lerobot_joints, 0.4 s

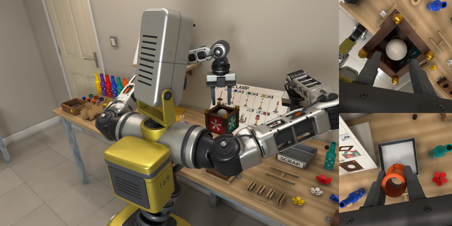R joints 117 49 -116 83 -88 68 -139, 585 -325 238, 41 -6 -91, -14 -99 0, 30. L joints 116 1 -83 76 -65 102 -77, 387 -63 348, 0 -1 -100, 40 -92 1, 48. Torso joints 358. Base. Camera -498 -443 770, 73 53 -43, 55 -83 -10
{"right_j1.pos": 116.5, "right_j2.pos": 49.4, "right_j3.pos": -116.0, "right_j4.pos": 83.0, "right_j5.pos": -88.4, "right_j6.pos": 67.9, "right_j7.pos": -139.3, "right_grip.pos": 27, "left_j1.pos": 116.3, "left_j2.pos": 1.4, "left_j3.pos": -83.3, "left_j4.pos": 76.2, "left_j5.pos": -65.4, "left_j6.pos": 102.2, "left_j7.pos": -77.2, "left_grip.pos": 44, "t1.pos": 358.4, "forward.pos": 0.0, "left.pos": 0.0, "turn_left.pos": 0.0}

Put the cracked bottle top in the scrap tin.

{"right_j1.pos": 106.2, "right_j2.pos": 42.9, "right_j3.pos": -117.0, "right_j4.pos": 71.2, "right_j5.pos": -89.3, "right_j6.pos": 59.0, "right_j7.pos": -140.2, "right_grip.pos": 22, "left_j1.pos": 124.1, "left_j2.pos": 11.8, "left_j3.pos": -85.8, "left_j4.pos": 83.5, "left_j5.pos": -57.2, "left_j6.pos": 103.4, "left_j7.pos": -75.4, "left_grip.pos": 80, "t1.pos": 358.2, "forward.pos": -0.2, "left.pos": 0.0, "turn_left.pos": 0.0}
